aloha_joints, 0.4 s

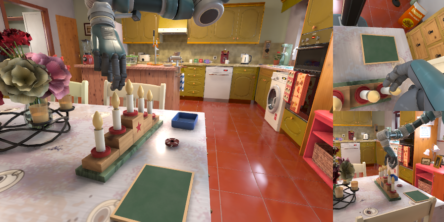R joints 46 37 -52 79 76 -92 -101, 521 -181 228, 20 -18 -96, -62 73 -27, 42, tips 15 18 125, 24 75 125, 6 76 125, -10 40 66, -22 39 60. Torso joints 915. Base. Camera 314 284 297, 12 -95 -30, -99 -13 2
[0.796, 0.643, -0.906, 1.380, 1.330, -1.607, -1.754, 0.44, 0.015, 0.018, 0.125, 0.024, 0.075, 0.125, 0.006, 0.076, 0.125, -0.010, 0.040, 0.066, -0.022, 0.039, 0.060, 0.915, 0.000, 0.000, 0.000]

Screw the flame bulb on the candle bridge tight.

[0.887, 0.548, -0.972, 1.169, 1.388, -1.780, -2.073, 0.44, 0.016, 0.018, 0.125, 0.024, 0.075, 0.125, 0.006, 0.076, 0.125, -0.010, 0.040, 0.066, -0.021, 0.039, 0.060, 0.915, 0.000, 0.000, 0.000]
